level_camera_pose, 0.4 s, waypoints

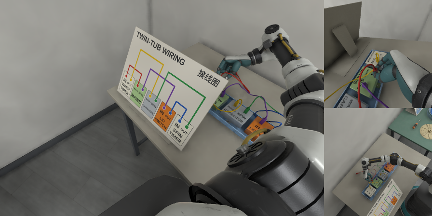R 276 464 522, -48 72 -50, -72 0 70, 1, tips 16 35 124, 16 57 125, 7 45 63, -10 43 56, -22 42 50. Base. Camera 557, 2 80 60, 100 -3 0
R569616380452572450428500570001t500500500i500500500m500500500r500500500l500500500 B500500500

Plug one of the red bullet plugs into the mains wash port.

R568618379451571450428500570000t500512496i502488496m500500501l501499501
